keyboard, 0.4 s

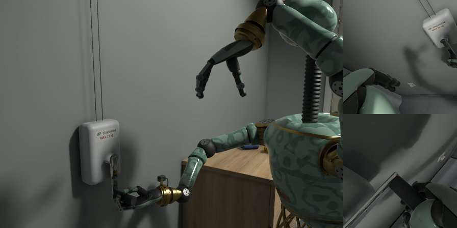R -139 320 700, -60 -74 -29, -63 67 -39, 4, tips 3 53 92, 19 67 88, 4 71 94. L 110 38 556, 0 100 0, 98 0 19, 81, tips 13 10 103, 18 -89 104, 3 -89 105. Camera 1367, 0 15 99, 100 0 0

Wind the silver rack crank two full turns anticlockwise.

R> d1 r1 s4 k1 j1 x1 L> d1 s4
